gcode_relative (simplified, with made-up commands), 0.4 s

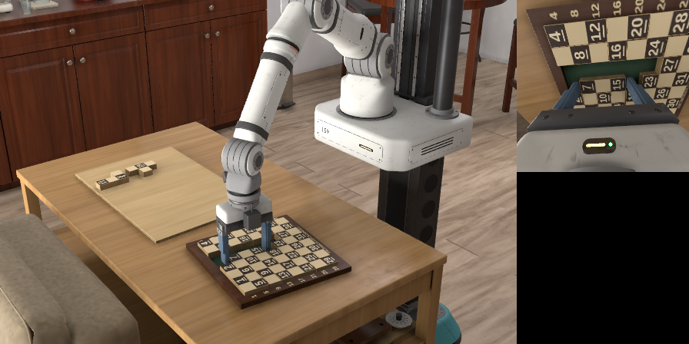R 638 220 28, 0 0 -100, -99 14 0, 88. Base. Camera 1389 1277 835, -54 -72 -43, -80 60 -2

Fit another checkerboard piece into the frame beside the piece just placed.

G91 G1 X-0.5 Y-0.1 Z5.4 A0.0 B0.0 C0.0 S97.6
